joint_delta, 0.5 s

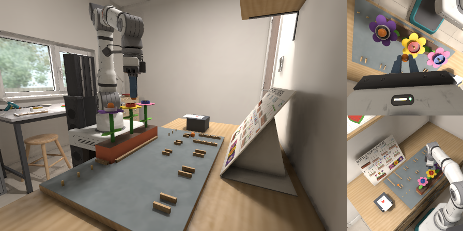R joints 31 -3 116 0 66 -61, 382 -191 234, 1 -1 -100, -50 87 -1, 19. Torso joints 397. Camera 748 -665 281, -39 90 -21, 91 40 2

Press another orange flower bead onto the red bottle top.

R502459552500494510490
